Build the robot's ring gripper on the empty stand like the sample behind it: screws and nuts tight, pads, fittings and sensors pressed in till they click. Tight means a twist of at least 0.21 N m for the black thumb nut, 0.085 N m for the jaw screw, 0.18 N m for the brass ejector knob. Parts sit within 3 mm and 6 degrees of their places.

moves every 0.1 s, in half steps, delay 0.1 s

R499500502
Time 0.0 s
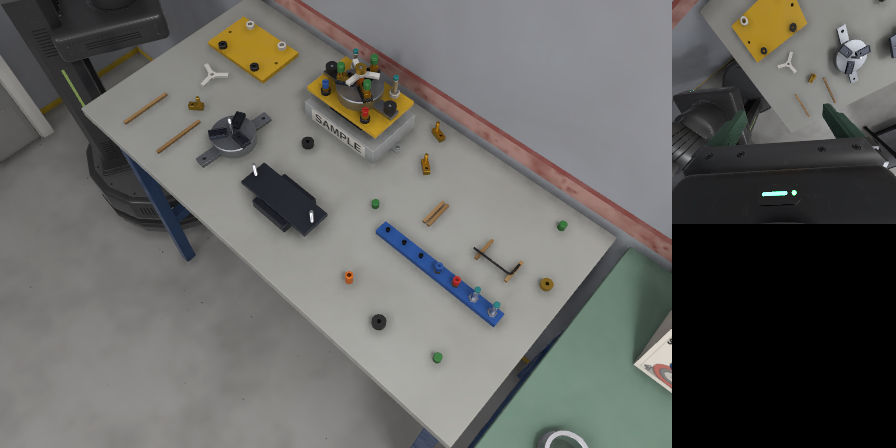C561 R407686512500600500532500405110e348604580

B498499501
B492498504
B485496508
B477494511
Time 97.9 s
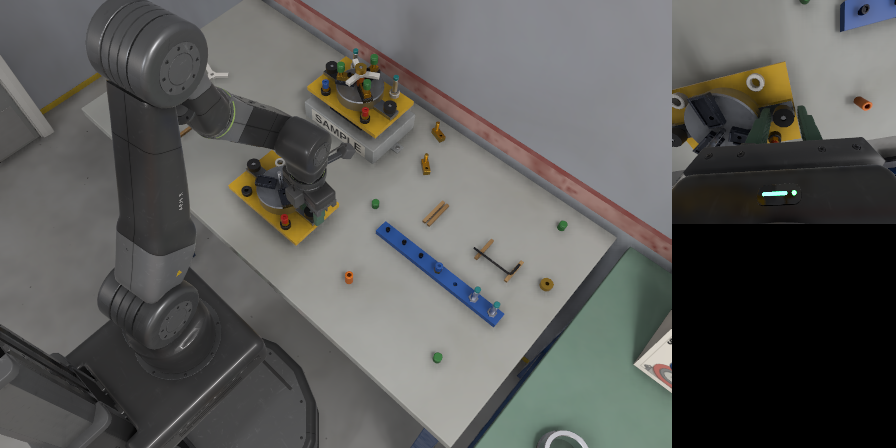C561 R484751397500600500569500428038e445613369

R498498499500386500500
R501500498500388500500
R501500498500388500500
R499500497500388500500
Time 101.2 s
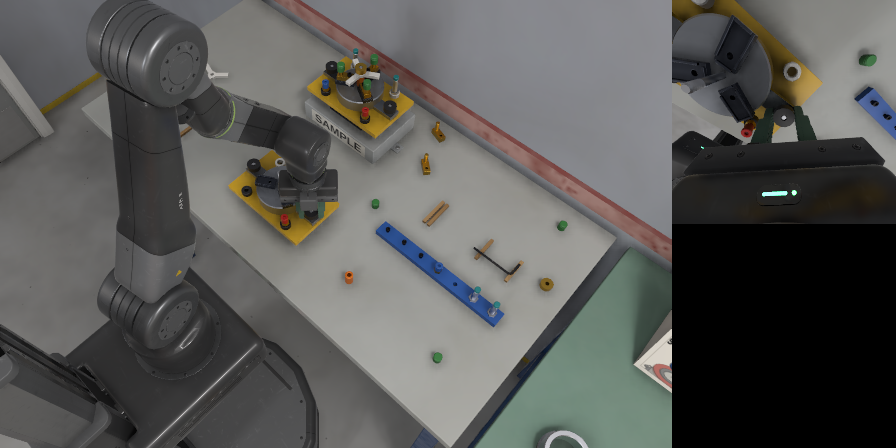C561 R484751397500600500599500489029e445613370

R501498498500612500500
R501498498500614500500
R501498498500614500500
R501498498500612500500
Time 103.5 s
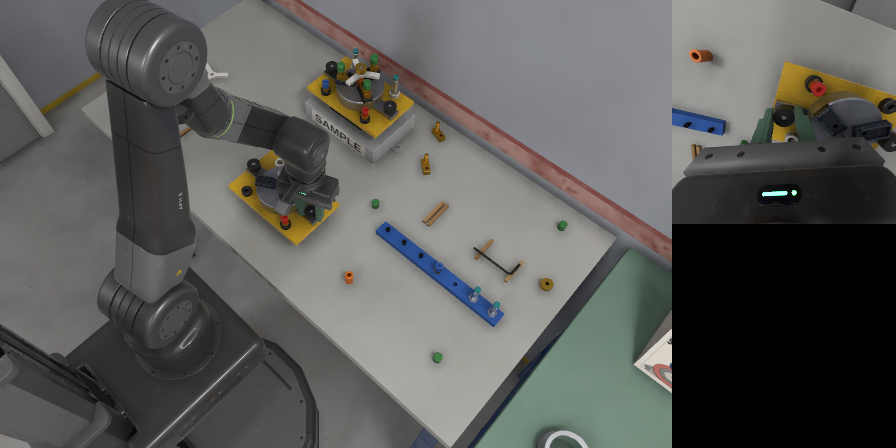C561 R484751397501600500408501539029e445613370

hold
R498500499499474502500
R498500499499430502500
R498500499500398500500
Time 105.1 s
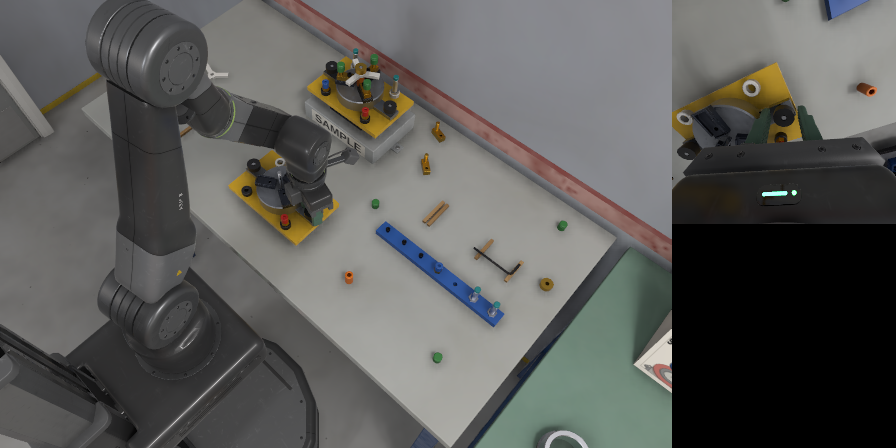C561 R484751397500600500555500417039e445613370

R498498499500386500500
R498498499500386500500
R498500499500386500500
R501500498500386500500
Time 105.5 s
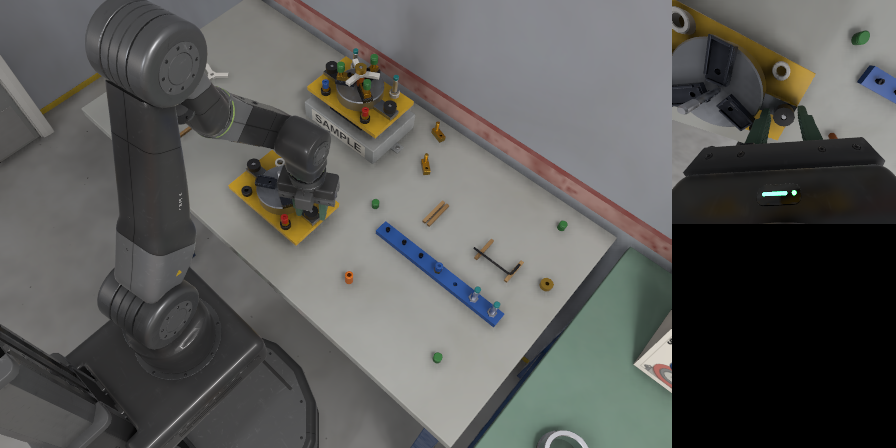C561 R484751397500600500599500487039e445613370

R501498498500386500500
R500498500500386500500
R498500499500386500500
R498500499500410500461
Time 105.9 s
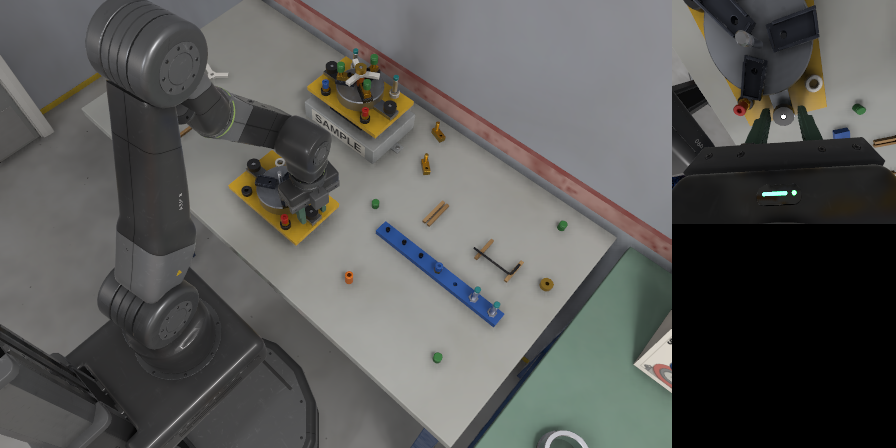C561 R484751397500600500576500565039e445613370

R499498497500456500500
hold
hold
R500500500
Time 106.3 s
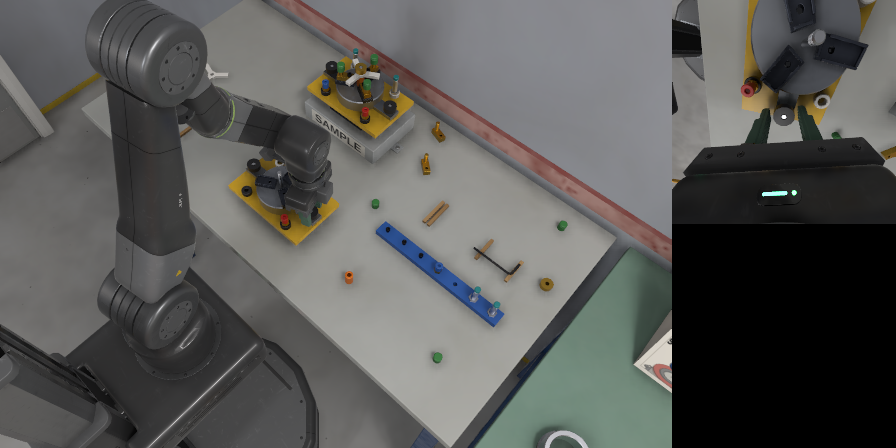C561 R484751397500600500543501590035e445613370

hold
R498500499500526500500
R498500499500572500500
R498500499500606500500
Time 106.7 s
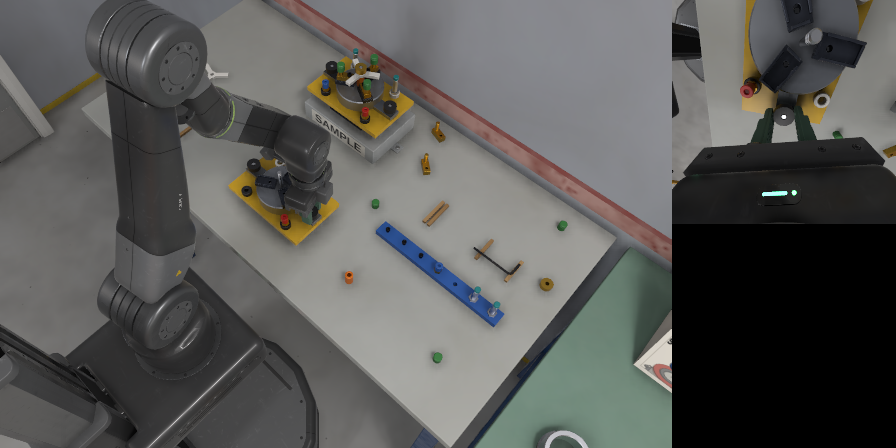C561 R484751397500600500550500587029e445613370

R500500500500616500500
R500500500500618500500
R500500500501618498500
R500500500501618498500
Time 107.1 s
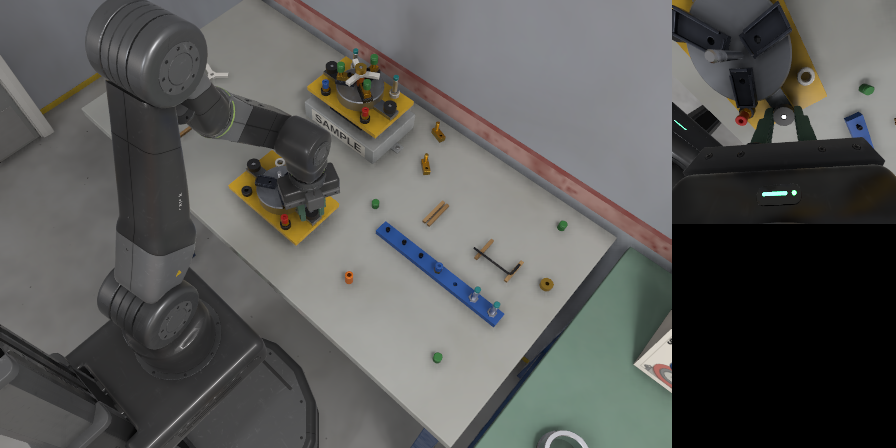C561 R484751397500600500597501522029e445613370

R500500500500618500500
R500500500500620500500
R500500500500618500500
R500500500500618500500
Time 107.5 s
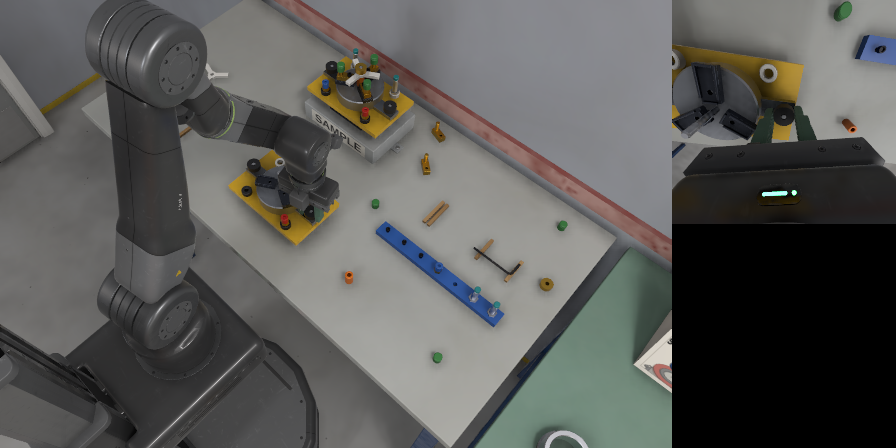C561 R484751397500600500579500439029e445613370

R500500500500618500500
R501500498500618500500
R501500498500618500500
R501500498500618500500
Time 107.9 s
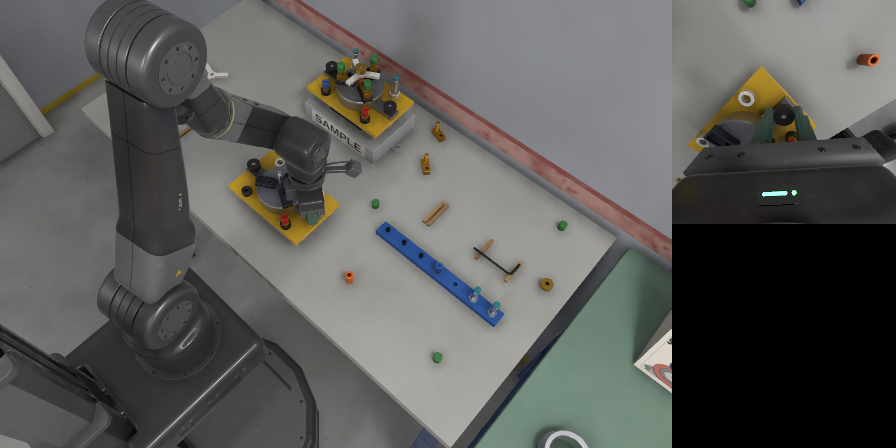C561 R484751397500600500504500400029e445613369

R501498498500620500500
R500498500500594500500
R500498500500548500500
hold
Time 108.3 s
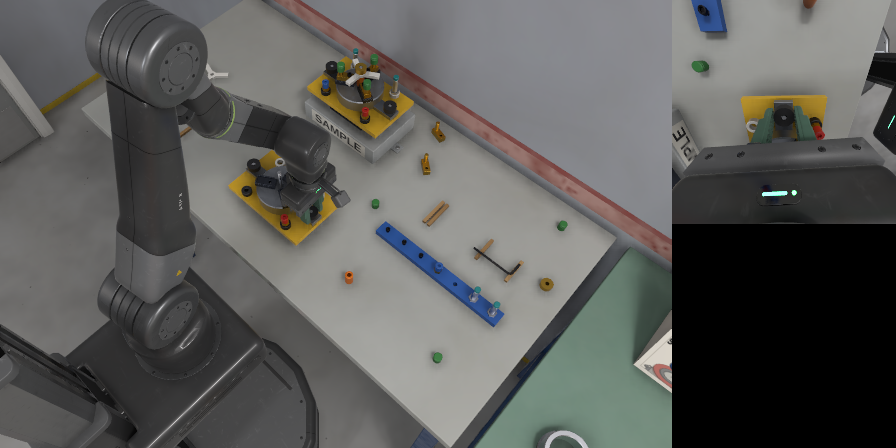C561 R484751397500600500432500427029e445613369

hold
R500498500500526500500
R500498500500546500500
R500498500500536500500
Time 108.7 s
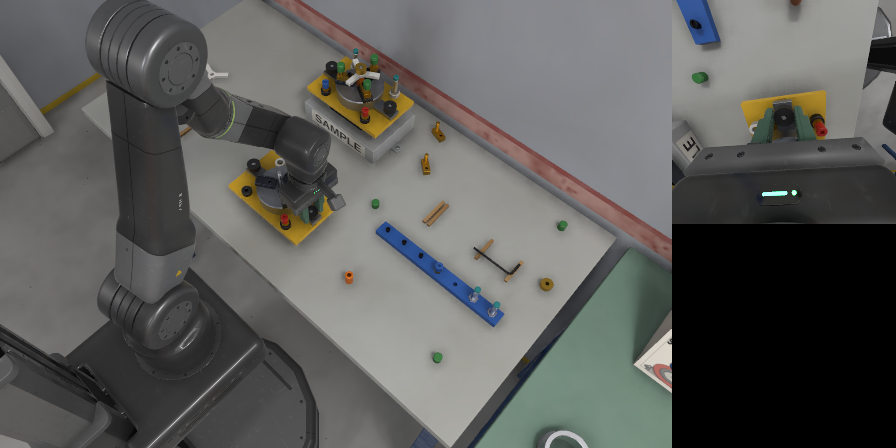C561 R484751397500600500424500435028e445613370

hold
hold
R500500500501528498500
R500500500501546498500
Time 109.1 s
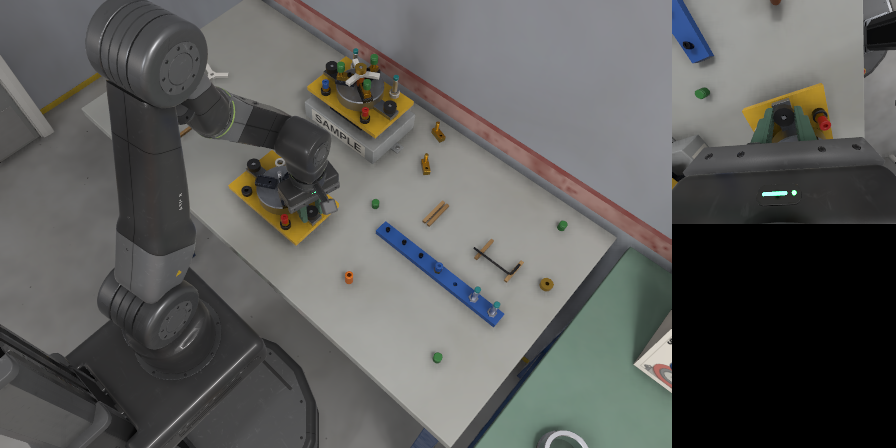C561 R484751397500600500415500447029e445613370

R500498500500536500500
hold
hold
R500498500500500500510
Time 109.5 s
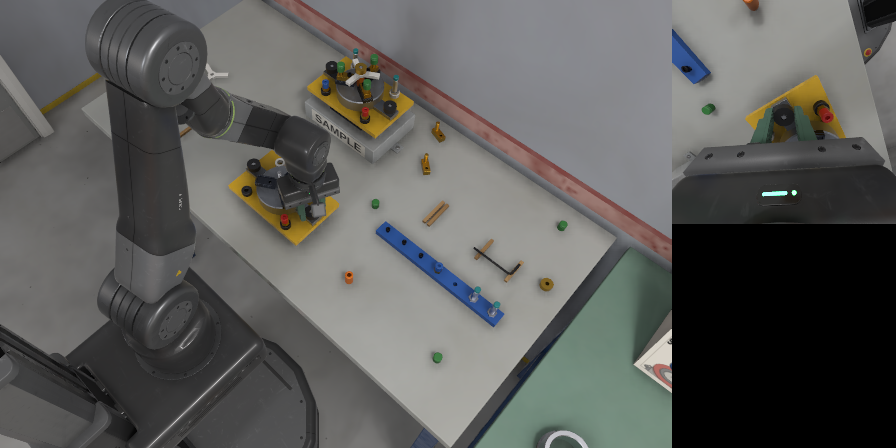C561 R484751397500600500406500467029e445613370

R500498500500500500509
hold
hold
R499498497
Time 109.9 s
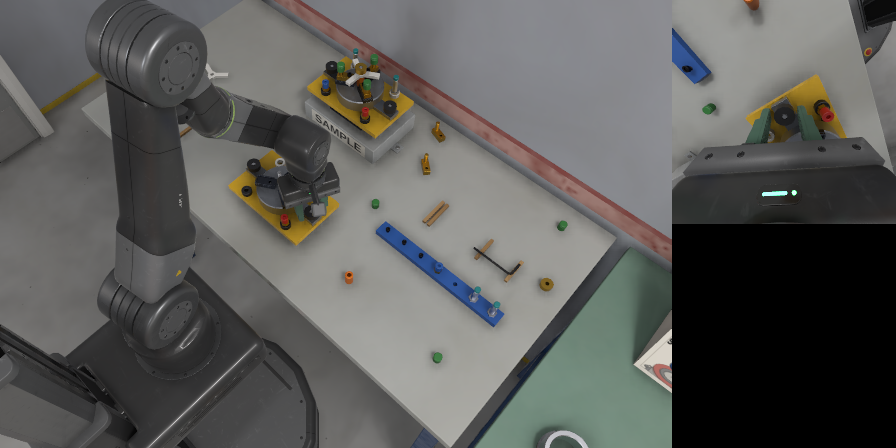C561 R484751397500600500406500467038e445613370

R499484497
R496464499
R488436510500496500500
R475414527500490500500
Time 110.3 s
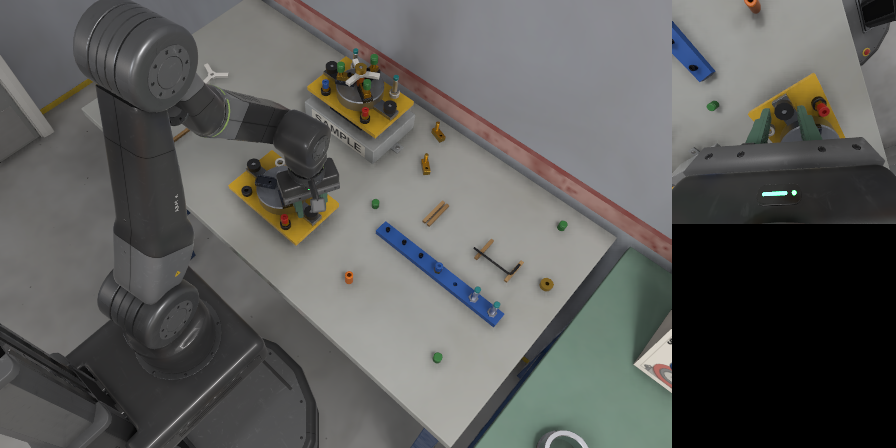C561 R484745397500600500406500467038e443611367

R455418552500482500500
R437436573500476500492
R427458588500470500500
R421476592500468500500
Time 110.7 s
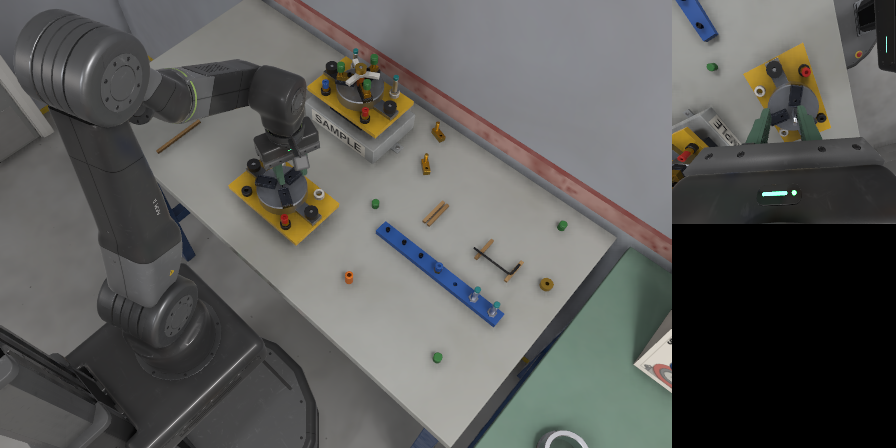C561 R473730410501600500411500454038e432607358

R420490596499468502500
R420496596499466502500
R420504596501466503500
R418508595502466501500
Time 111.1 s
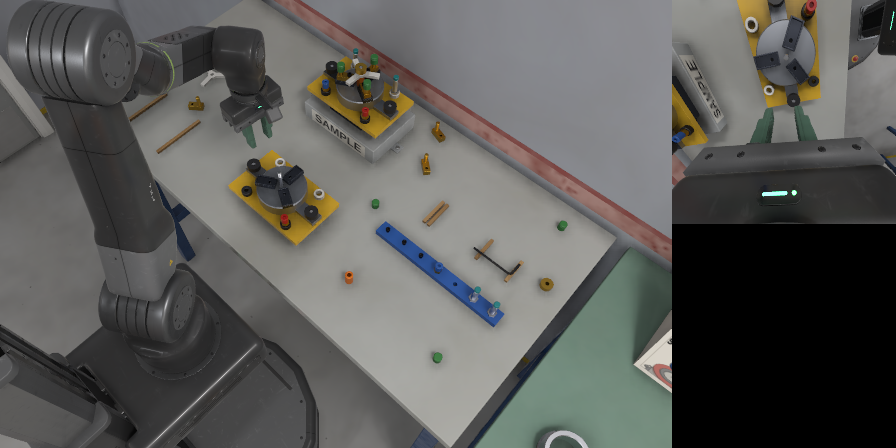C561 R457727430501600499425500433030e428609365

R418512595502468501500
R418516595501468503500
R420520596501466503500
R420522594500466500500
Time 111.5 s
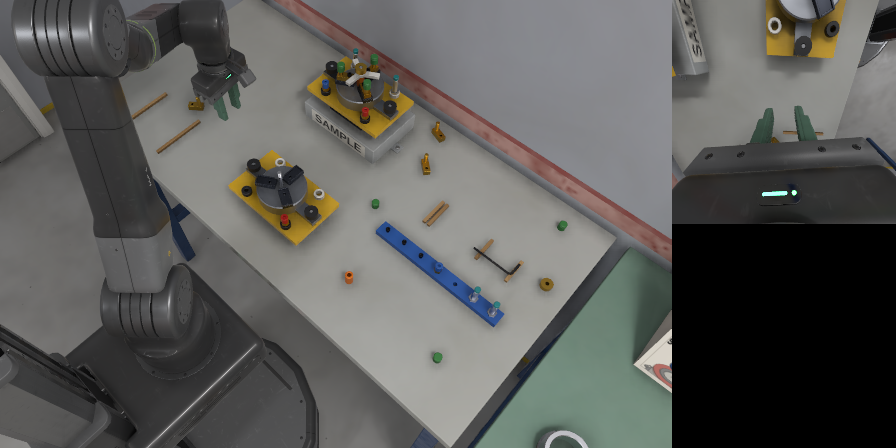C561 R439730451500600500443500418030e422613378

R421528592500468500500
R421534592502468501500
R424544589501470503500
R429552582501472503500
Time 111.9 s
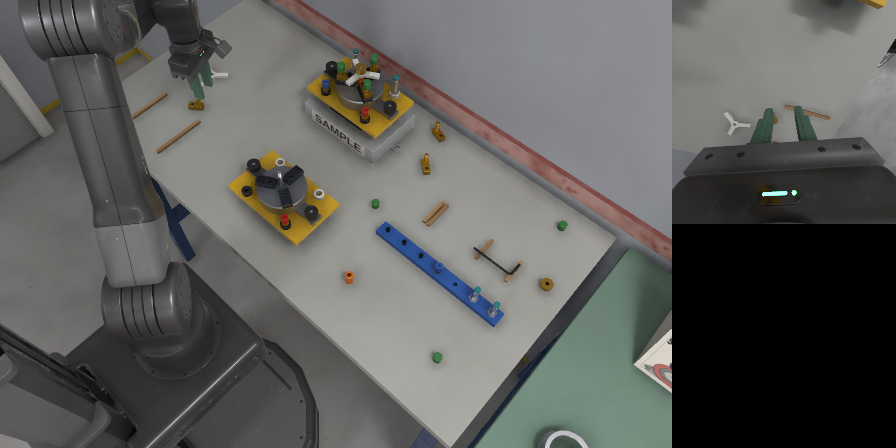C561 R422736471501600499465500406030e415622394

R443564567502476501500
R459568547502482501500
R478556524502490501500
R492538510
